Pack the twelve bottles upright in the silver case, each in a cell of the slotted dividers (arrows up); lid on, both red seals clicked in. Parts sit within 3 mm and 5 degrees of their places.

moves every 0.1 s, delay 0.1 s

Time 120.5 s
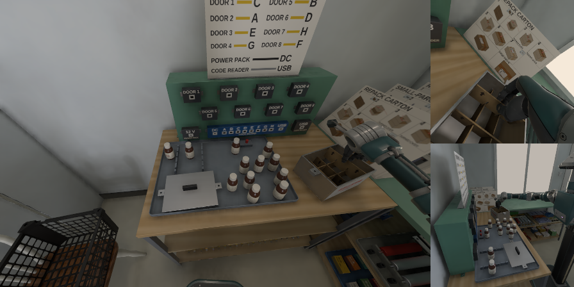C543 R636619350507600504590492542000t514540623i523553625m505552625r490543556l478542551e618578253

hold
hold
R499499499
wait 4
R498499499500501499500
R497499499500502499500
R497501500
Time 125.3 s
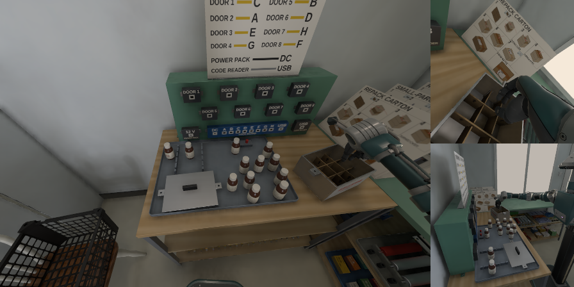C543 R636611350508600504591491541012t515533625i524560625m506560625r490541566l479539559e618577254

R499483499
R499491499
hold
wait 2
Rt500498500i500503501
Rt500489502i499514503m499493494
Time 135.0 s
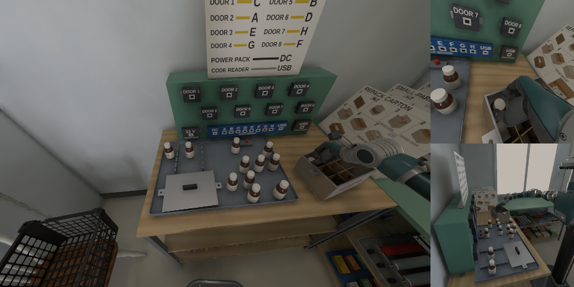C543 R602618350467593514541501591012t517527624i516563626m506545563r490543556l478541551e623569239

hold
R499499499
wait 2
Rt501522493
Rt500516495i501485495
Rt500505499i500496499
Rt500499500i500501500
Rt501499500i501501500
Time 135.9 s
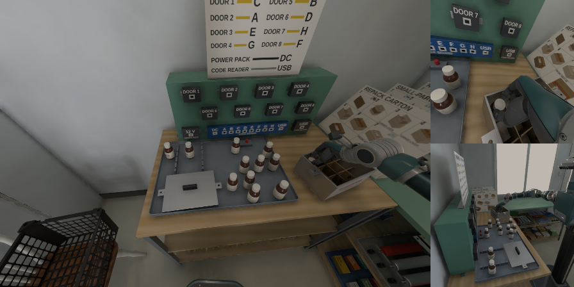C543 R602618350467593514541501591015t517525625i516565626m506545563r490543556l478541551e623569239

Rt501498500i501501500
Rt500498500i500502500
Rt500497500i500503500
Ri500504500
Rt500499500
Rt500501500
Ri500504500
hold
R498498500
R498495500499500498500
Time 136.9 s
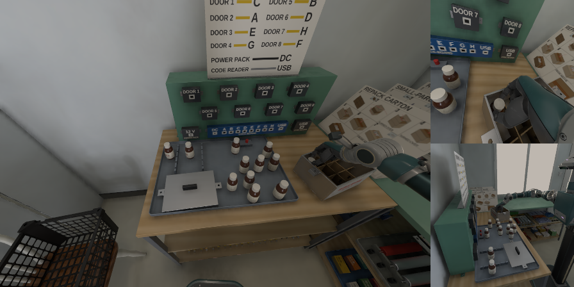C543 R602618350467593514542501591018t517523624i516567625m506545563r490543556l478541551e623569239

R497490500498499495500i500504501
R493483501497498492500
R490479502495498489500
R483479503494497487500t501499500i500501500
R476483504494497485500t500495500i500503500m500499503r500499502l500499502
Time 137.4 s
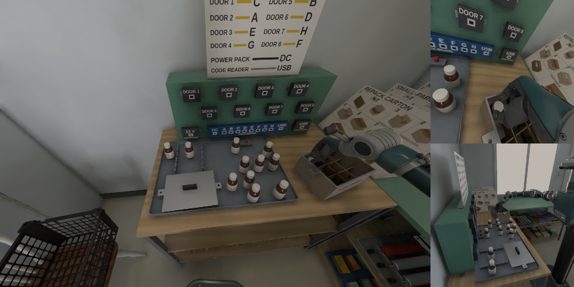C543 R601612351477597509540501592019t516524624i516571626m506545563r490543556l478541551e622571243

R470489505494498484500t499495500i499503500m500500506r500500504l501497503
R466495506494498484500m500499507r500499504l500498505
R462499506494497484500t499499500m500500506r500497504
R460501506494497484500t499500500m500500505r500497504l500500502
R460501507494497484500r500499505l501500502
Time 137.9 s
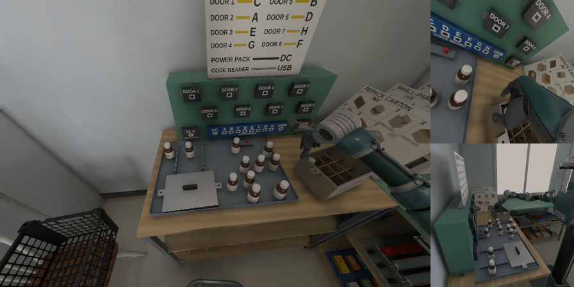C543 R584607354509600496535500593025t516519624i515574626m506544571r490541561l478539556e612581265

R461502507495497485500
R465502505496498487500m500500501r500500502l501500502
R472501503496499489500r500500501l500500502e480501527
R481501502497499492500
R488500501499499495500
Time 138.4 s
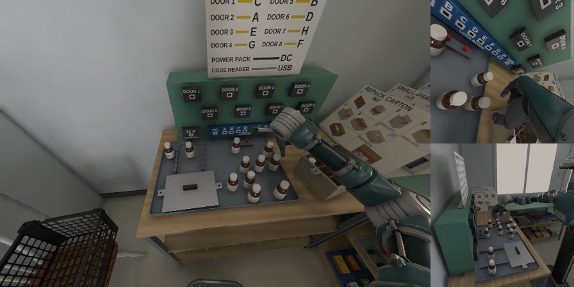C543 R568608356533594489532500595025t515519624i515574626m506544574r490540566l479539559e601584282

R494500500
R497500500
R498500499499500500500
hold
hold
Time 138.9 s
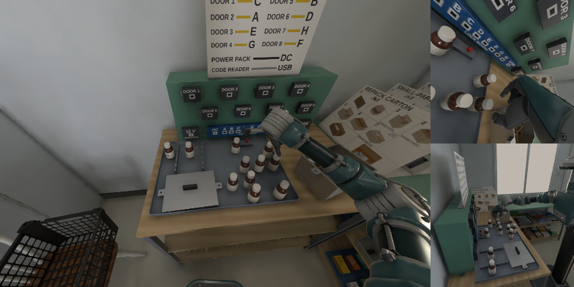C543 R566608357536593488532500595025t515519624i515574626m506544574r490540566l478539559e599584284

hold
hold
R499506500
R500513500
R500517500
R500517499t500503500i500496500
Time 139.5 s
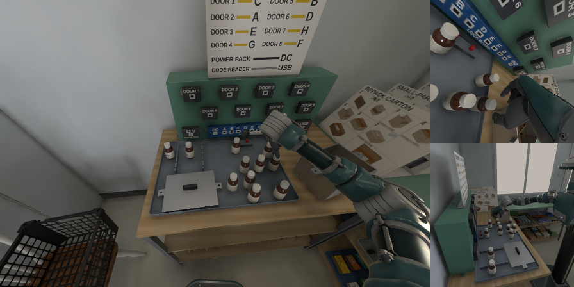C543 R566613357535593488532501595025t515519624i515574626m506544574r490540566l478539559e599586283

R499516499501500500500t500505500i500493500
R499513499t500505500
R499507499t500504500i500493499
Rt500504500i500493500
Rt499504500i500494500
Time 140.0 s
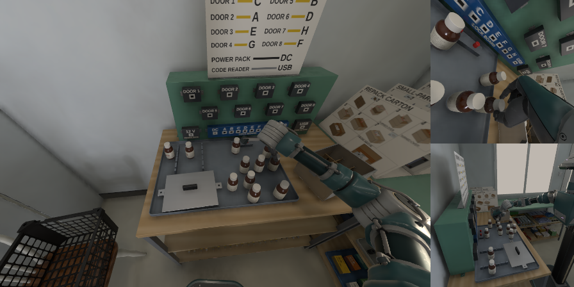C543 R566619357535593488532500595014t516525624i515565626m506544574r490540566l478539559e599588281

Rt500501500i500499500
Rt500508498i501491497m500500499r500500499l500500499
Rt502516495i503484494m500500497r500500497l501500497
R499498499t502522493i504479492
R499489499m500500497r500500497l501501497
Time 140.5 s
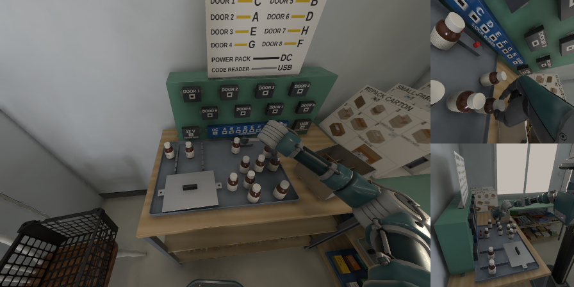C543 R566619357535593488532500595012t516527624i517563625m507544572r490540564l479539557e599588281

R499478499i502479492m500500497r500500497l501501497
R500464499t502521494m500500497r500500497
R504453498m500500497r500500497l500500498e503479507
R514450496
R526453494500501500500t502522493m500500497r500501497l500501498
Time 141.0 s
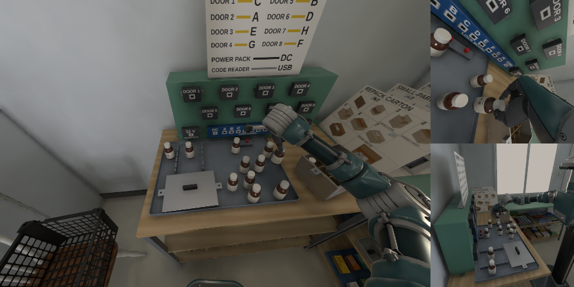C543 R569600356536593489532500595012t516527624i515563625m507544567r490540559l479540553e601580283

R537463491500502500500
R545473489500502500500m500500497
R551484488500502500500r499501499l500501499
R553492487500502500500
R553497487500502499500m500501499r500501499
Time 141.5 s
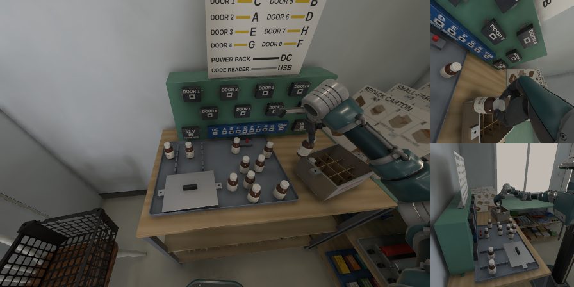C543 R591588352535593487535500594012t516527624i515563625m507544564r490541557l479541551e610574274

R553498487500502499500e519487466
R554498487500502500500
R554498487500502500500r499501499
R553499487500502500500
R552499487500502500500
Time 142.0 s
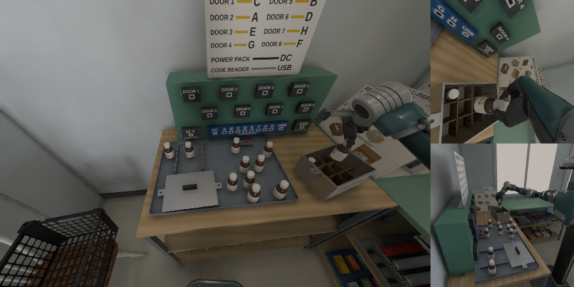C543 R624587345534593485539501592012t516527624i515563625m507545563r490542556l478542551e620567253

R550498487501502499500
R545499488501502499500
R533499491
R519499495
R509498497
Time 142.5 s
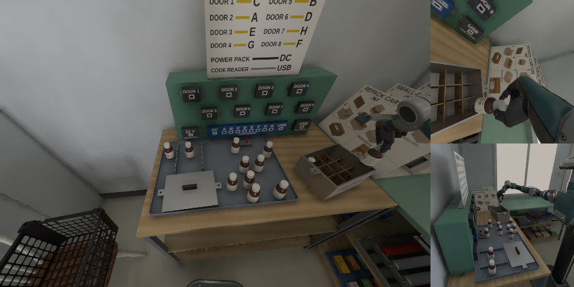C543 R645587340534593485541500591012t516527624i515563625m507545563r489543556l478542551e622563245

R503498498
hold
R499499499500501500500
hold
hold
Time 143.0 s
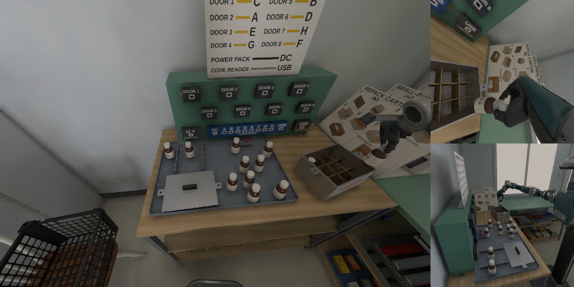C543 R646587340534593484542500591012t516527624i515563625m507545563r489543556l478542551e622563245

hold
hold
hold
hold
R499506500
R499515501
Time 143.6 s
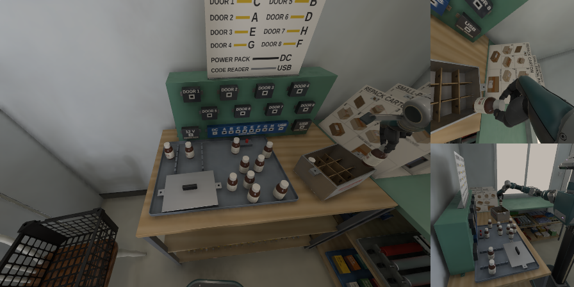C543 R646588340534593484542500591012t516527624i515563625m507545563r489543556l478542551e622564245

R500524501499500499500
R500529500
R499531499
R499531498
R499531499
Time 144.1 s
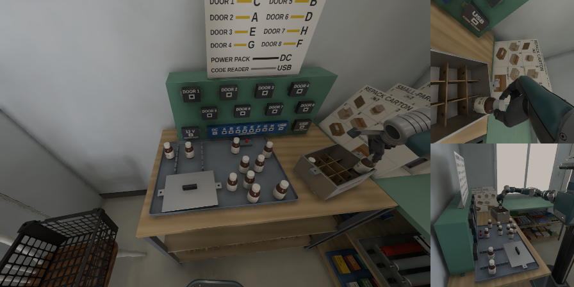C543 R646604340535592483542501591012t516527624i515563625m507545563r489543556l478542551e622566243

R499530499
R499524499
R499516499
R498512499
R498509499
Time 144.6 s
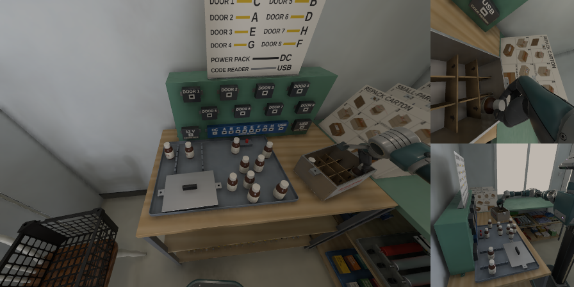C543 R646617341535592484542501591012t516527624i515563625m507545563r489543556l478542551e622568243

R499505499
R499501499
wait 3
Rt501511497i502489497
Rt501500500i500499500
Rt500499500i500501500
Rt500499500i500501500
Rt500498500i500502500
Rt500498500i500502500
Rt500497500i500503500
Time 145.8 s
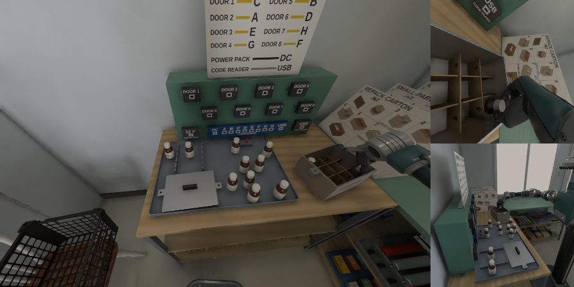C543 R646619341534592484542501591017t515523624i515567626m507545563r489543556l478542551e622568243

Rt500499500i500503500m500499503r500499502l500499502
Rm500499506r501497503l501497503
Rt500501500m500500506r500498506l501498505
Ri500501500m500500503r500499504l500499503
Rm500500502l500500502
R499495499m499500502r500500502l500500502
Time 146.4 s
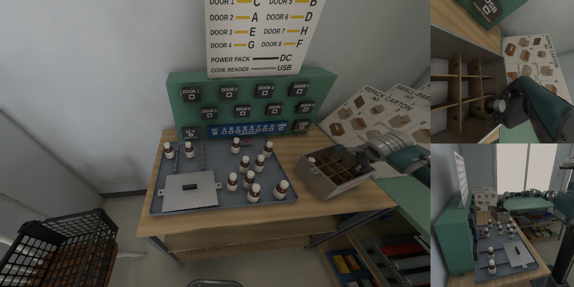C543 R646618341535592484542501591019t515523624i515570626m507544569r490540562l478539556e622568243

R499488499501502502500
R495480499503505504500m500500502r500500502l501500502
R489474500504507506500m500500502r500500502l501500502
R477475503505509508500t500496500i500504500m500500502r500500502
R463483505505510509500m500500502r500500502l500500501e498501510
